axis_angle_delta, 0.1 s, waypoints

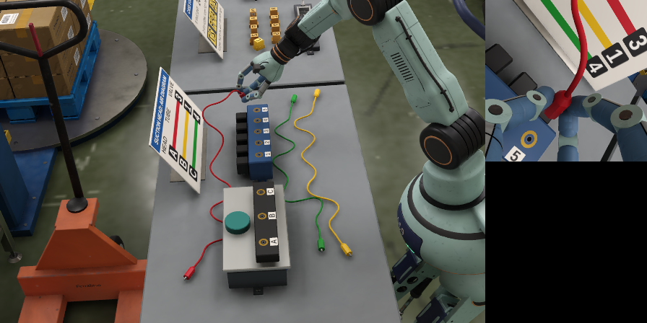R 386 -469 155, 69 -9 -72, 11 -97 22, 9, tips 0 -20 150, 6 6 145, -7 6 146. Base. Camera 642 1076 1266, -11 -74 -66, -98 21 -7

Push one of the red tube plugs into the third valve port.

position: -0.4 1.8 0.2; rotation: 0.37 -0.73 -0.58 9.6; gripper: 0.0; thumb: 0.0 2.4 -1.2; index: -0.7 -1.5 -0.7; middle: 0.7 -1.5 -0.8
base: -0.1 0.0 0.0
